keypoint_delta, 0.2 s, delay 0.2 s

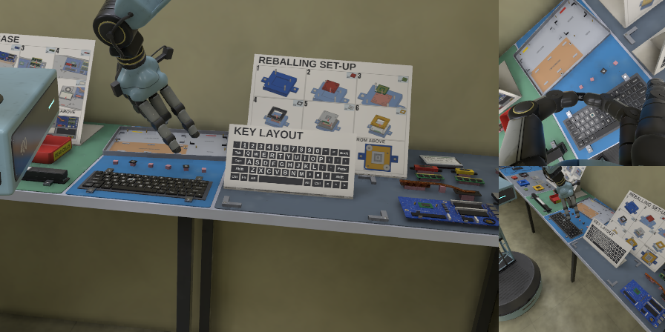R -207 364 1244, 15 86 49, 72 24 -65, 8, tips 0 -19 158, 30 116 164, 0 13 160, -30 126 156. Camera 501, 2 35 94, 100 -6 0

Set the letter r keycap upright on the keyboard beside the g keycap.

R480515484501516469476514471t500503499i500501500m500496497r500500500
